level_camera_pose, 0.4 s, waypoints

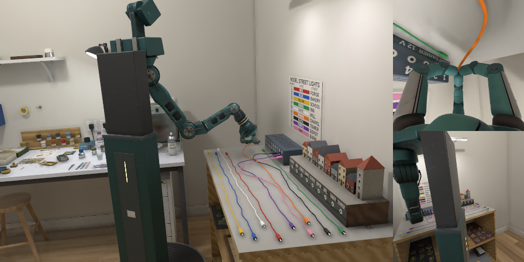R 286 507 1746, 31 80 52, -55 -29 78, 1, tips 0 -10 137, 9 5 137, -5 3 134. Base. Camera 572, -2 24 97, 100 7 0
R572627686531580552445471578001t500500500i500500500m500500500 B500500500

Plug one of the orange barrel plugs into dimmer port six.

R574626672552579533485470594000t500510492i487492489m509495493
